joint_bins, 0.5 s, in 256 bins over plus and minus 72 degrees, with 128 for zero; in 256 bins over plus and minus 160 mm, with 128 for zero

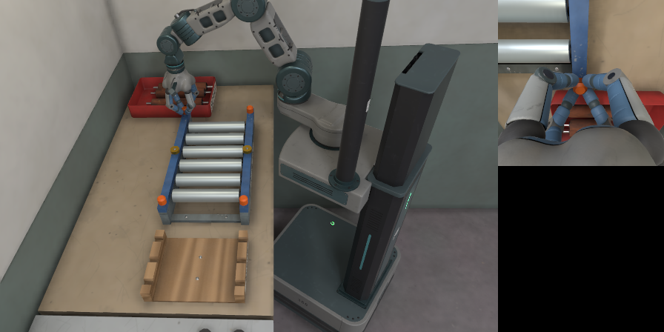R joints 5 -34 22 102 0 56 39, 566 170 100, 0 0 -100, 98 -19 0, 16, tips 0 -18 156, 16 0 156, 0 17 157, -19 0 156. Torso joints 587. Base. Camera -334 914 933, 45 -54 -71, -80 -60 -5

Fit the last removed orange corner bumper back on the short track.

128 128 129 128 128 127 128 2 128 129 126 128 128 128 128 129 130 128 128 128 128 128 128 128
